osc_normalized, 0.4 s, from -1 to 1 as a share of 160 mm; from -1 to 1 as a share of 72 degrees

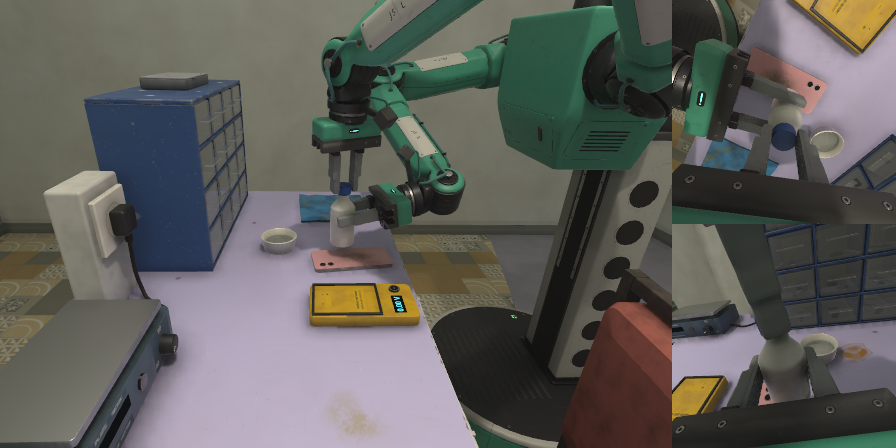R 572 215 90, 97 17 -18, 17 -99 0, 45. L 568 216 151, 1 -11 -99, 92 40 -3, 27. Camera 618 888 375, -5 -91 -41, -100 4 3

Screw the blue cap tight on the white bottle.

[0.000, 0.000, 0.000, 0.000, 0.000, 0.000, 0.36, 0.001, 0.006, -0.006, 0.082, 0.014, 0.000, 0.69]
